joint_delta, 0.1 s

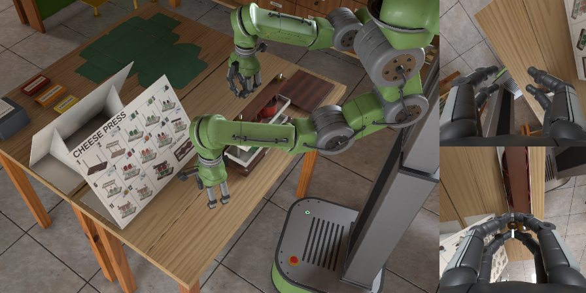R joints -36 -12 86 39 59 -147 -62, 434 56 292, 1 -2 -100, -92 39 -1, 0, tips 19 -7 146, 18 7 146, -18 7 146, -18 -7 146. L joints 30 -27 77 55 130 134 -125, 411 387 204, 0 -1 -100, 70 -71 0, 49, tips 18 32 146, 18 -32 146, -18 -33 146, -18 33 146. Torso joints 833. Base. Camera 155 1017 1203, 22 -61 -76, -94 -35 0

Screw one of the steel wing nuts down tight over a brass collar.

R452559443486482529467501t500521488i500470481m500470481r500531480 L501502490504506488507500t500500500i500500500m500500500r500500500 B500500500
